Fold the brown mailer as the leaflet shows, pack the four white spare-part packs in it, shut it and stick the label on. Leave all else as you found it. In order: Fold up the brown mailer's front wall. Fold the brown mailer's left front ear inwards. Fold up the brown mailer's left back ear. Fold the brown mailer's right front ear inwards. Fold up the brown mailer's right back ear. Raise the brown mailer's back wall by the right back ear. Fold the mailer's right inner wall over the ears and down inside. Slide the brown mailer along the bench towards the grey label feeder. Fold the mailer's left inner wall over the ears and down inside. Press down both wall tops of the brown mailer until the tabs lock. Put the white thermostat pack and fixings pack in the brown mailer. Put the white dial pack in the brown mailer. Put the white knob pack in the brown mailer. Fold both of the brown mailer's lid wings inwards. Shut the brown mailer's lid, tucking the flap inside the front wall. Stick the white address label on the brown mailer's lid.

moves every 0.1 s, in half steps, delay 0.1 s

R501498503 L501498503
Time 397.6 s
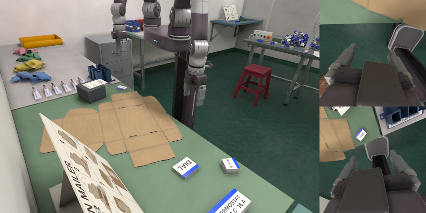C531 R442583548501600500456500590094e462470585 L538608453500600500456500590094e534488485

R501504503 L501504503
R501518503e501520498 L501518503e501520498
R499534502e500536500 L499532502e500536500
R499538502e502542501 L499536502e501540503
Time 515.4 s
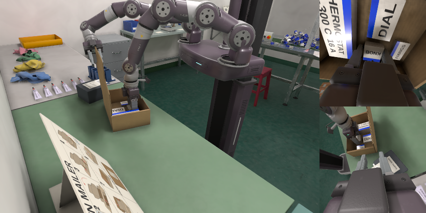C531 R417585505531564430407503462036e463522547 L466628468495600500462498592056e505508466

L504396498502500532500
L503412479498508531500
L503438455493516528500
L502462437489520526500
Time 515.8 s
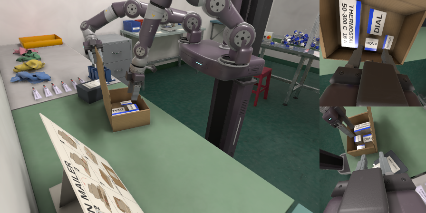C531 R417585505531564430407503462036e463522547 L466608466472596501467490594056e516491463

L504476426483522525500
Re498504499 L504482421478524522500e510490462
L507484421476522521500
L506484422475522520500
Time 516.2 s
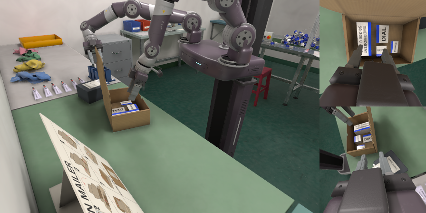C531 R417585505531564430407503462036e463522547 L466603450455589495485498599056e519487455

L505484424473520519500
L504484426469518517500
L506486427468516516500
L506486427468516516500
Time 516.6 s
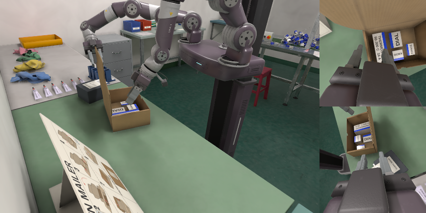C531 R417585505531564430407503462036e463522547 L467601436444582487498514599056e521487449

L505484429466516515500
L501484431465514512500
L497482433464512509480
L495482449475518504500
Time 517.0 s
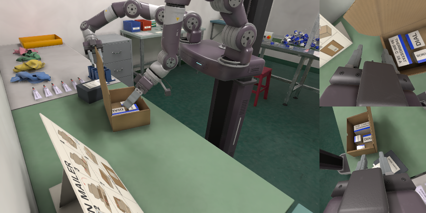C531 R417585505531564430407503462036e463522547 L467597419432569474507541591056e523490440

L495484469489526496500
L495488481499530490500
L495490485505532487500
L494490487510534487500
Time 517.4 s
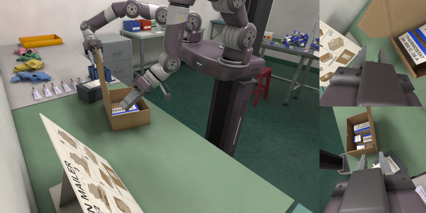C531 R417585505531564430407503462036e463522547 L466594413431570483526547584036e527488433

L494488487513536486500
L493488489513536486500
L494488490513534489500
L493488492515534490500
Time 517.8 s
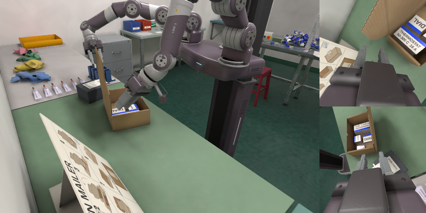C531 R417585505531564430407503462036e463522547 L464592410436577506551536578036e529487425

L492488493518534489500
L492490493519534490500
L495490493522532490500
L495488493524532491500
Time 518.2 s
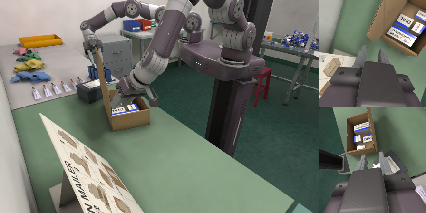C531 R417585505531565430407503462036e463522547 L461590408447579531571522566036e527493418

L493488492523530493500
L492490493525528494500
L492488493526528495500
L491488492528528496500
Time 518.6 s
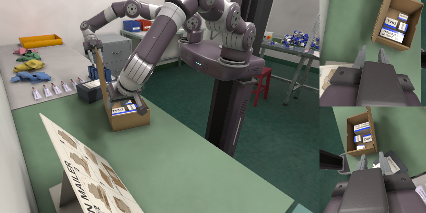C531 R417585505531565430407503462036e463522547 L460587406461574555585506552036e524507411

L490488494529526498500
L495492497520516498500
L501496503509506501500
hold
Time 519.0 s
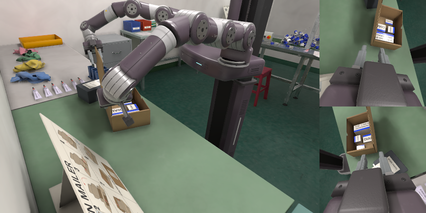C531 R417585505531565430407503462036e463522547 L458586404473565571592496538036e521524407

hold
hold
hold
hold
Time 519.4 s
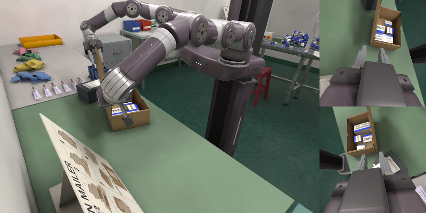C531 R417585505531565430407503462036e463522547 L458586405473564572592497538036e521524407

L501498503
hold
hold
hold
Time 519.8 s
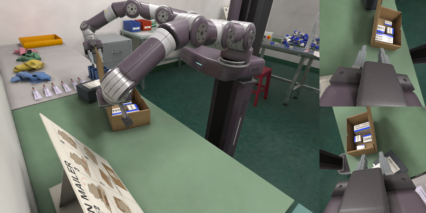C531 R417585505531565430407503462036e463522547 L458586405473564572592497538036e521524407

R505518475 L495518525
R509540449 L486536548500498500500
R514548444 L483542553
R518542453500502500494 L485536545498500499494
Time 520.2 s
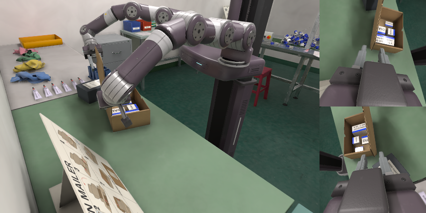C531 R418592497531564430408504462036e463526542 L455592412472564571592497539036e518523410

R515524470 L492522530
R509506489499500502494 L500506512500500500494
hold
R503498502500500500494 L503498502500500500494
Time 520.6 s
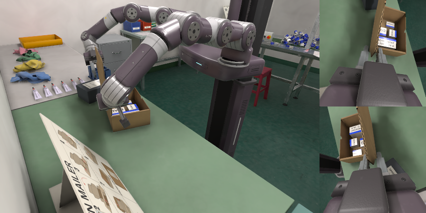C531 R420595493531564430407503462024e463526540 L454595416472564571592497539025e517524412

hold
R502498501500500500494 L502498501500500500494
L502498501
R502498501500500500496 L502498501500500500495
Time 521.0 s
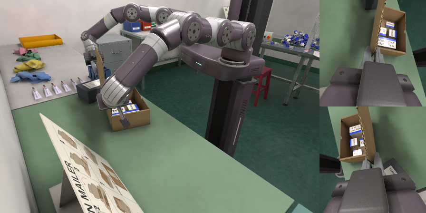C531 R420596493531564430407504462012e463526540 L453595416473564571592496539013e517524412

hold
R503498502500500500497 L503498502500500500497
hold
hold
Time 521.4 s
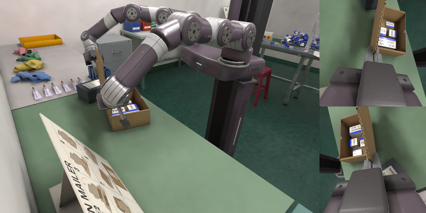C531 R420596493531564430407504463006e463526540 L454595416473564571592496539006e517524412

R503498502500500500504
hold
L503498502500500500504
hold
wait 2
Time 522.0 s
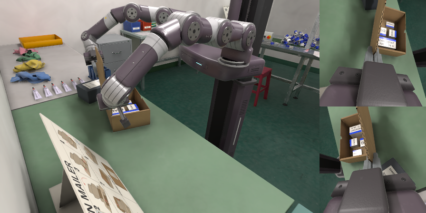C531 R420596493531564430407504463006e463526540 L454595416473564571592496539006e517524412

R502498501
hold
hold
R511498502499516502500 L509498505500484500500
R517496503499532502500 L513498510499468502500
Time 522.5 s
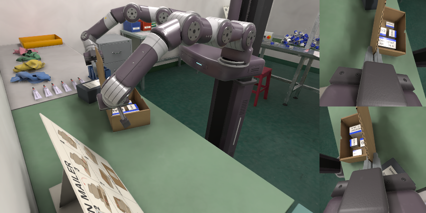C531 R420596493527564428406503467006e463523540 L454595416469564570590496543006e517521412

R523496504500538500500 L518498513498462499500
R521496500502536501500 L515498514498464499500
R520496498502536501500 L513500514498462499500
R521496496503536499500 L512500516498462499500
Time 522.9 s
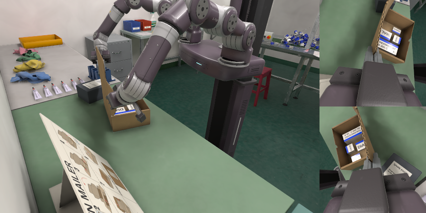C531 R424595494505565424400502495006e468508542 L457595418450564558574497567006e522507414

R522496494503536499500 L513500517498464496500
R521498491502536501500 L511500518498464496500
R519498490502536501500 L508500518498464499500
R519498490500536500500 L508500518498464499500
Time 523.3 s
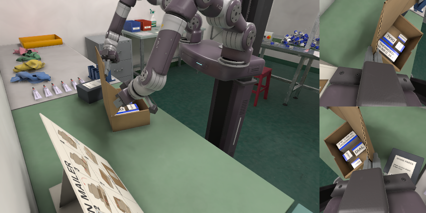C531 R428595494484566426403502523006e473499541 L459595421437566541553497585006e524498418

R519498490500536500500 L508502518498464499500
R518498489500536500500 L505502519498464499500
R516498488503536499500 L505502519498462499500
R516498488503536499500 L502502520498462499500
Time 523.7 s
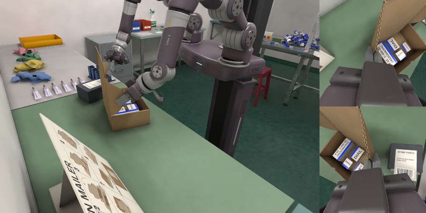C531 R431595493464566434413501550006e478494536 L461595424428566521527498596006e524493426

R514500487502536501500 L501504519498464499500
R514498487502536501500 L501504519498464499500
R513498486500536500500 L499504518499464497500
R511498485500536500500e517498475 L498504520499462497500e475496550
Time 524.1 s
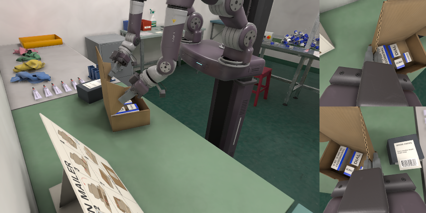C531 R435595491447567448430501572006e484491528 L461595428425567500500499600006e522490435

R511498485502536501500 L496504519498462499500
R509498484502536501500 L496504519498462499500
R509498484502536501500 L497506517498462499500
R508496486502538501500 L494506518498462499500
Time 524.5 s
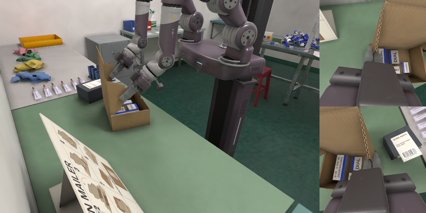C531 R437596488435567464452500588006e490491518 L461595431429567479471500596006e518489447

R506496485502538501500 L491506516498464499500
R506498485500536504500 L492508514499466502500
R511504493494522515500e508524454 L502514513495478513500e488512528
R517510498488508528500e500518477 L510518511489490526500e468552528
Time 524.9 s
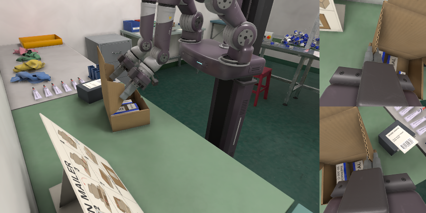C531 R439596486425564480474500597006e495493508 L461596434433564462450500587006e515492458

R520512502485500533500e491564467 L514522508485498533500
R520514505484498535500e484576460 L516522509484502535500
R518518508486494536500 L515522506484506535500
R517518507488492537500 L514524504484508532500
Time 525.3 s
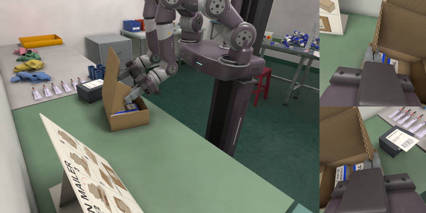C531 R442600488413541474472503596006e492509500 L464600436419540457451497587006e507509461

R514518508489490535500 L513524501482510531500
R513520510492486534500 L512524500481514528500
R512520512494484534500 L513524498479516527500
R512518512496484530500 L511522497481516524500
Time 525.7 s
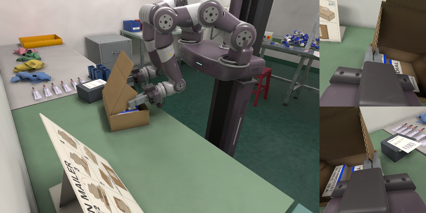C531 R444605490408515464463500593006e487530500 L467605436409515461460500592006e504530458

R508510507498490520500 L508514498489510515500
R505502503499496506500 L503506499496504507500
hold
L501500503
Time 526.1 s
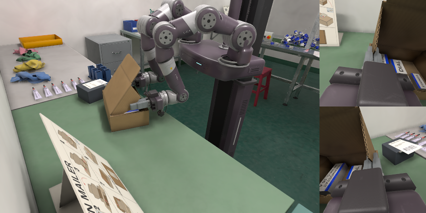C531 R445606491409507460460497592006e486537503 L468607435407507464464502593006e504537455

R502498501498498499490
hold
hold
hold
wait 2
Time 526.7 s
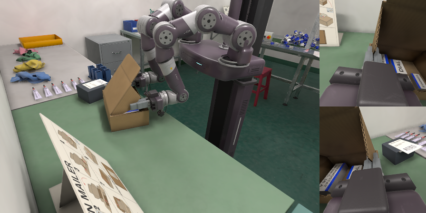C531 R445607491409507460460497591006e486537503 L468607435407507464464502593006e504537455

L502500501500500500514
hold
L499498502
hold
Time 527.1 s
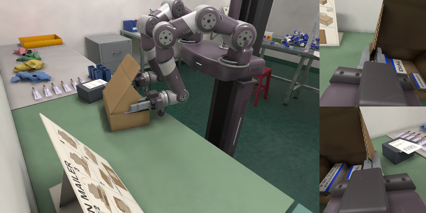C531 R445606491409507459459498591006e485537503 L468607435407508464464502593020e504537455

L520496509501500503500
L552494521502500504500
L568484519503502499500
L560470500499510490500
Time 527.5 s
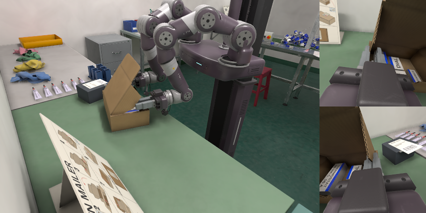C531 R445606491409507459459498591006e485537503 L477606438407508465465501594020e505538458

L543458481492516482500
L528450468486518476500e560406401
L521448464480514475500
L520450465477510473500
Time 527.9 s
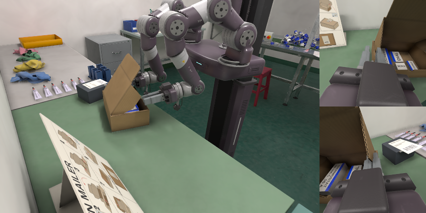C531 R445606491409507459459498591006e485537503 L484596433406521473476514596020e514521440

L516452468475504472500
L511454474475500472500
L504456477475498472540e542400527
L498458483475498472540
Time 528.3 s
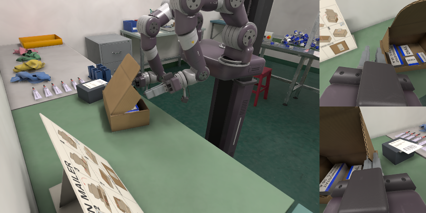C531 R445607491409507460459498591006e485537503 L486587426412535469483536592032e523500438

L494460490479502469540
L491462495481508468517
L488464497483514469500
L482464499486516469500
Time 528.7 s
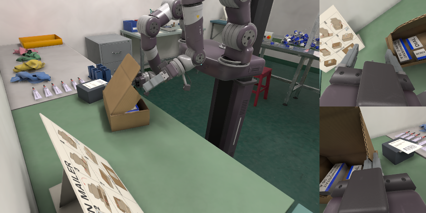C531 R445606491409507460459498591006e485537503 L484579425420550468498552585078e532482444

L478464501488518470500e561434526
L479464504489520468500e559448525
L481462505489520468500
L480462507489522471500
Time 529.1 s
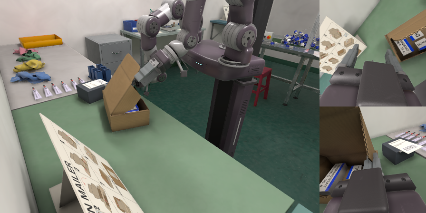C531 R445606491409507460459498591006e485537503 L479571425429565473523558578078e545470450

L480466507489522471500
L477466503489524471500
L481470505492522474500
L487476506494516478500
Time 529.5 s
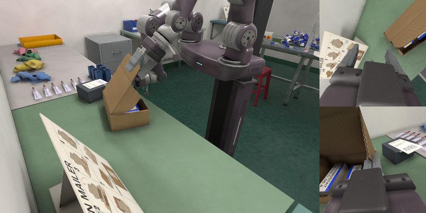C531 R445606491409507460459498591006e485537503 L474564426439577479547556568078e550465452

L489482507496514484500
L488484509496514486500
L486482513494518483500
L481478521493522480500
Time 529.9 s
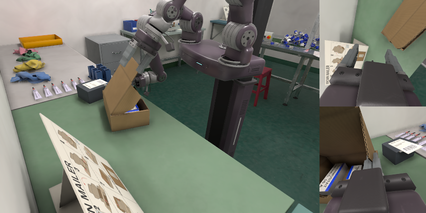C531 R445606491409507460459498591006e485537503 L471561428447583483562551559078e549464453

L471482550488522488500
L462490582486520501500e480500530
L461496595483518506500e479502536
L466502598483518506500
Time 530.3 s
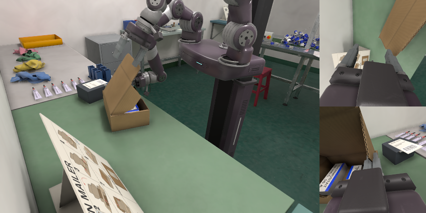C531 R445606491409507460459498591006e485537503 L464558442448583481572554544078e546464458

L469506593483518506500
L473504579483518506500
L482504554488512505500
L495502525
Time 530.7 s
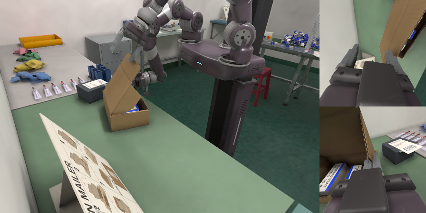C531 R445606491409507459459498591006e485537503 L457559458443579477574561528078e542468466

L501500505
hold
hold
hold
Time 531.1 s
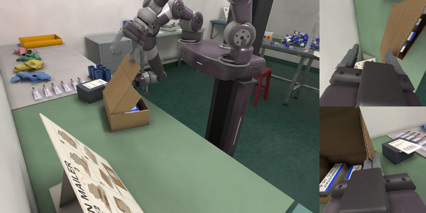C531 R445606491409507460459498591006e485537503 L457560459443579478574562528078e542468466

hold
L503500499
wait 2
L506502501e507508500
L524518510
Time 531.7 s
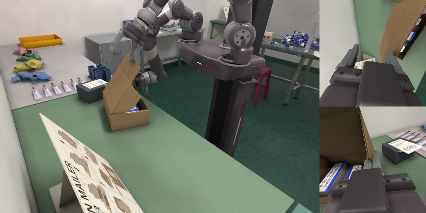C531 R445606491409507460459498591006e485537503 L457560459443579478574562528078e543469466

L544536516
L545552517
L538568515
L518576506502500492500
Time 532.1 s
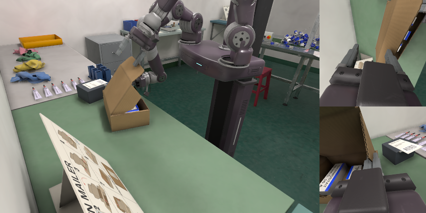C531 R445607491409505460459498591006e485538503 L465568462442578478573562528077e545474467

R498498499502500497500 L498578499505500487500
L483574493507500481500
L476564490508502479500
L480546491508500479500
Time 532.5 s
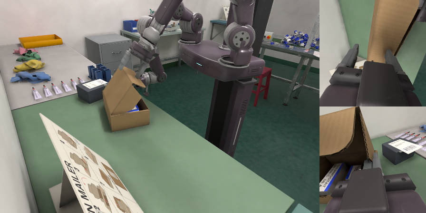C531 R445607491409507460459497591006e485537503 L463583461451585481579553530077e532480467

L490532494508500479473
L497522498506500482500
L497514498504500489500
L500508500504500493500
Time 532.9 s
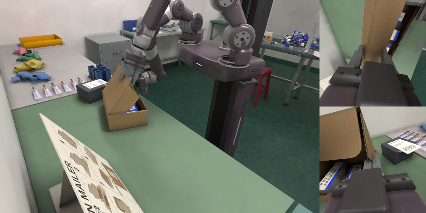C531 R445607491408508461460497592006e486536503 L461590460463592485586540532051e523481466

hold
hold
hold
hold
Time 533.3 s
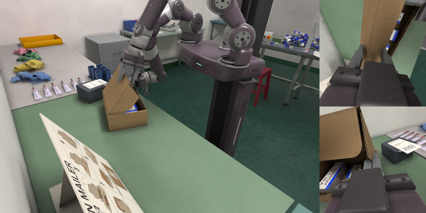C531 R445607491408508461460497592006e486537503 L460590460465593486587538533051e523481465

hold
R505496499497496501514
hold
R504500500499498502500
